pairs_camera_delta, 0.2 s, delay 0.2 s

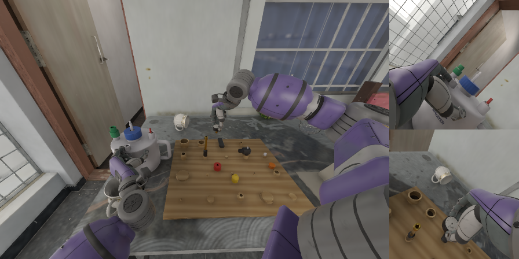R 100 -17 586, 1 86 51, -25 -49 83, 30, tips 15 23 124, 23 68 125, 6 67 125, -10 43 56. L -216 75 481, 7 -39 92, 98 22 2, 42, tips 15 -8 125, 15 -85 125, 6 -44 74, -10 -40 66. Base. Head -48 31. Camera 442, 0 -86 -51

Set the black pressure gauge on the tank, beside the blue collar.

R: position x=-77 y=-9 z=-40 rotation rx=-0.4 ry=-14.8 rz=-8.4 grip=-15 thumb thumb_x=+2 thumb_y=+20 thumb_z=-5 index index_x=-1 index_y=-11 index_z=-3 middle middle_x=+0 middle_y=-8 middle_z=-3 ring ring_x=+0 ring_y=+0 ring_z=+0 | L: position x=+0 y=+2 z=+2 rotation rx=-0.3 ry=+0.3 rz=-0.4 grip=-1 thumb thumb_x=+0 thumb_y=+0 thumb_z=+0 index index_x=-2 index_y=+2 index_z=+0 middle middle_x=+0 middle_y=+0 middle_z=+0 ring ring_x=+0 ring_y=+0 ring_z=+0 | base forward=+0 left=+0 turn_left=+0.0 | head pan=+0.1 tilt=+0.0
